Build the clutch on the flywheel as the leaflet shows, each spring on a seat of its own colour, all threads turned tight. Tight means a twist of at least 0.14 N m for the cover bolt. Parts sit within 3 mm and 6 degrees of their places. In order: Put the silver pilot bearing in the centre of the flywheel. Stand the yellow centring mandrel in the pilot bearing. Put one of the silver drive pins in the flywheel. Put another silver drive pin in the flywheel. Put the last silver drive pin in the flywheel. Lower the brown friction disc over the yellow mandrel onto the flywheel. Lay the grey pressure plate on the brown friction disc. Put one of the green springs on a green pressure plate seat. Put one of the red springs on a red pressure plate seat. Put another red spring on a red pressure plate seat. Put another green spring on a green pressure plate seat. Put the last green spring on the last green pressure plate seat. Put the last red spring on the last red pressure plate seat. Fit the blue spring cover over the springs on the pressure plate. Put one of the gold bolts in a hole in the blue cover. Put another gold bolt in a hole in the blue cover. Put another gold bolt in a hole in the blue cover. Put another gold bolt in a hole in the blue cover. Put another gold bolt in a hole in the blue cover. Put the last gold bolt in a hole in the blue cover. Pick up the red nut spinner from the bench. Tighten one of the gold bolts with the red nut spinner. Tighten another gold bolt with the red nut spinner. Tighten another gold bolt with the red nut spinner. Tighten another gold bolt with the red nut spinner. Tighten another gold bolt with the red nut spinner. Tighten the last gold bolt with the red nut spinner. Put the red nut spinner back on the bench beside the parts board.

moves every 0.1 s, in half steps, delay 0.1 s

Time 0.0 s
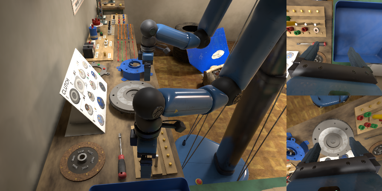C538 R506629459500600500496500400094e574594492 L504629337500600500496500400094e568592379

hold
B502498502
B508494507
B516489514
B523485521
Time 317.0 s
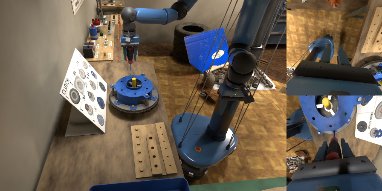C538 R482625494500600500404500472042e549572537 L586635397499600498400499504024e616599469

R500500500500384500500
R500500500500384500500
R500500500500382500500
R500500500500382500500
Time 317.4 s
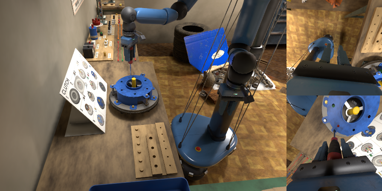C538 R482625494500600500461500408042e549572537 L586635397499600498400499504024e616599469

R500498500500384500500
R500498500500384500500
R500500500500382500500
R502500499500382500500
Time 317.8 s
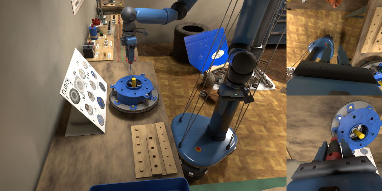C538 R482625494500600500547500412042e549572537 L586635397499600498400499504024e616599469

R502500499500384500500
R501500502500384500500
R501500502500384500500
R500498500500382500500
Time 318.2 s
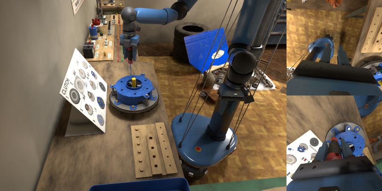C538 R482625494500600500598500481042e549572537 L586635397499600498400499504024e616599469

R500498500500382500500
R500500500500384500500
R500500500500384500500
R500498500500382500500
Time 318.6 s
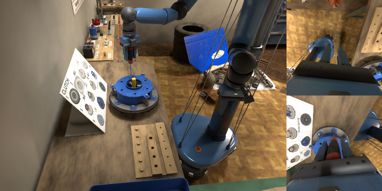C538 R482625494500600500576500565042e549572537 L586635397499600498400499504024e616599469

R500498500498382501500
R500500500498382501500
R501500502500392500460
R500500500500434500460
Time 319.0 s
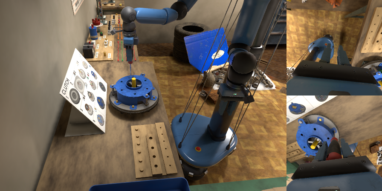C538 R482625494500600500497500600042e549572537 L586635397499600498400499504024e616599469

R500500500500476500460
R502500499500496500464
hold
hold
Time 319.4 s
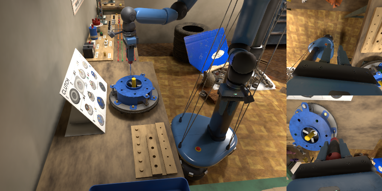C538 R482625494500600500467500595034e549572537 L586635397499600498400499504024e616599469

hold
hold
R500500500500550500500
R500500500500600500500
R500500500500614500500
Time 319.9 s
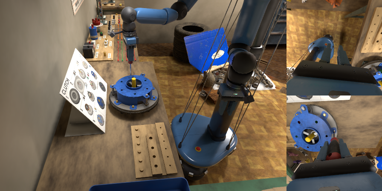C538 R482625494500600500482500598034e549572537 L586635397499600498400499504024e616599469

R500500500500616500500
R500500500500618500500
R501500502500616500500
R501500502500616500500
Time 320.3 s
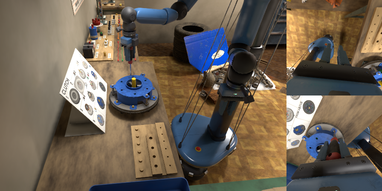C538 R482625494500600500565500576034e549572537 L586635397499600498400499504024e616599469

R500500500500618500500
R500500500500618500500
R500500500500616500500
R500500500500616500500
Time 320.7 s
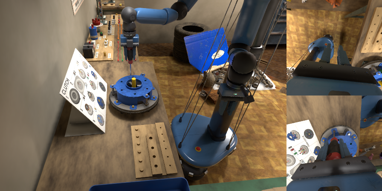C538 R482625494500600500600500497034e549573537 L586635397499600498400499504024e616599469

R500500500500618500500
R500500500500618500500
R501500502500616500500
R501500502500616500500
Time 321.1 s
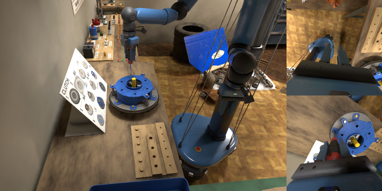C538 R482625494500600500560500420034e549573537 L586635397499600498400499504024e616599469

R501500502500618500500
R500500500499618498500
R500500500499616498500
R500500500502616499500
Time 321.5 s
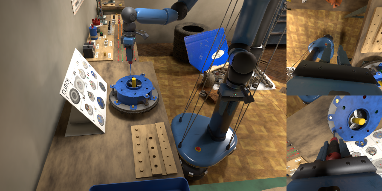C538 R482625494500600499476499403034e549573537 L586635397499600498400499504024e616599469

R500500500502616499500
R501500502500618500500
R501500502500618500500
R501500502500616500500
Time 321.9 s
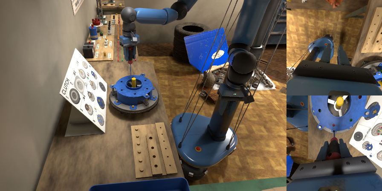C538 R482625494500600500409500458034e549572537 L586635397499600498400499504024e616599469

R500500500500616500500
R500500500500618500500
R500500500500608500510
R500500500500566500500
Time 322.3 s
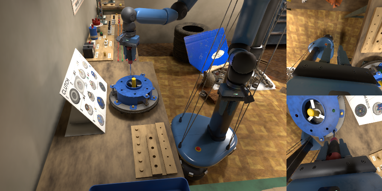C538 R482626494500600500410500544034e549572537 L586635397499600498400499504024e616599469

R500500500500524500500
hold
hold
hold
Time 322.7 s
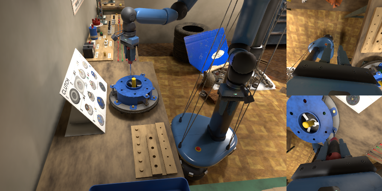C538 R482626494500600500427500569034e549572537 L586635397499600498400499504024e616599469

hold
hold
R500500500500492500500
R500498500500450500500
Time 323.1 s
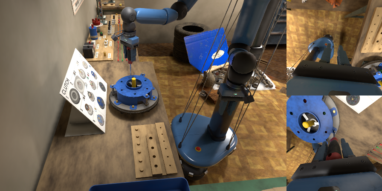C538 R482626494500600500427500568044e549572537 L586635397499600498400499504024e616599469

R500498500500406500500
R500498500500388500500
R503500501500384500500
R503500501500382500500
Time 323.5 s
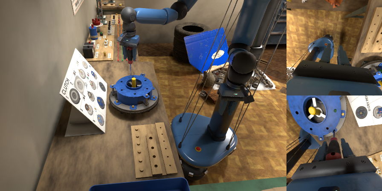C538 R482625494500600500401500516044e549572537 L586635397499600498400499504024e616599469

R500500500500382500500
R500498500500384500500
R500500500500384500500
R500500500500384500500
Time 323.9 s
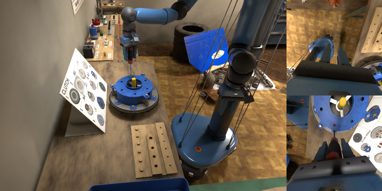C538 R482625494500600500425500433044e549572537 L586635397499600498400499504024e616599469

R500500500500384500500
R500498500500382500500
R500500500500382500500
R500500500500384500500
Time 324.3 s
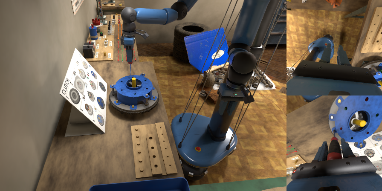C538 R482626494500600500505500400044e549572537 L586635397499600498400499504024e616599469

R500498500500384500500
R500498500500382500500
R501500502500382500500
R501500502500384500500
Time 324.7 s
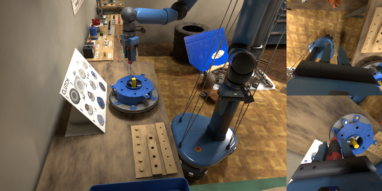C538 R482625494500600500581500441044e549572537 L586635397499600498400499504024e616599469

R500500500500384500500
R500498500500382500500
R502500499500382500500
R502500499500384500500
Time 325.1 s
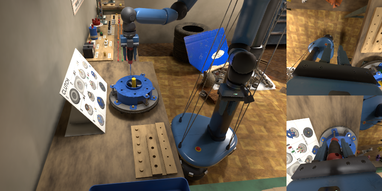C538 R482626494500600500597500526044e549572537 L586635397499600498400499504024e616599469

R500500500500384500500
R500498500500384500500
R500500500500384500500
R500500500498382501500
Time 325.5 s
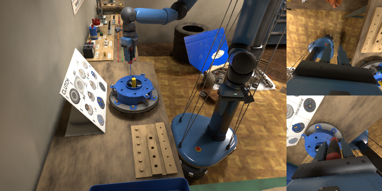C538 R482626494500600500541500591044e549572537 L586635397499600498400499504024e616599469

R500500500498390501460
R501500502500432500460
R501498502500476500460
R500498500
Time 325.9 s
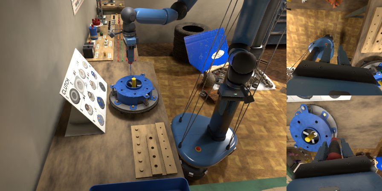C538 R482626494500600500469500595044e549572537 L586635397499600498400499504024e616599469

R500500500500502500460
hold
hold
hold
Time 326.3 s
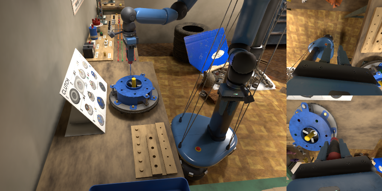C538 R482625494500600500468500595033e549572537 L586635397499600498400499504024e616599469

R502500499500548500500
R502500499501598502500
R500500500500616500500
R500500500500616500500
